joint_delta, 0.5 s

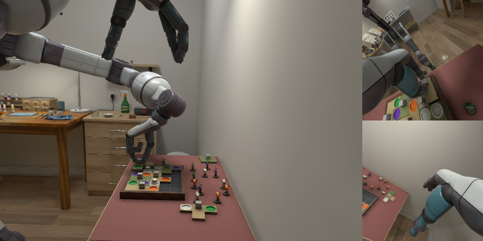R joints 83 43 -27 123 54 -114 45, 653 -233 1214, 0 0 -100, 100 0 0, 119, tips 21 -14 152, 30 130 154, 6 130 155. L joints 97 40 -93 95 108 -99 -125, 582 173 843, -2 -3 -100, 100 1 -2, 3, tips 21 -41 153, 24 -75 155, 9 -54 87. Torso joints 473. Base. Camera 726 -764 1181, 1 98 -19, 100 -1 3

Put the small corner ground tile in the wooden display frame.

R501500501500501499500500 L500498489493500513489497t500496500i500503499m500500500 B500500500
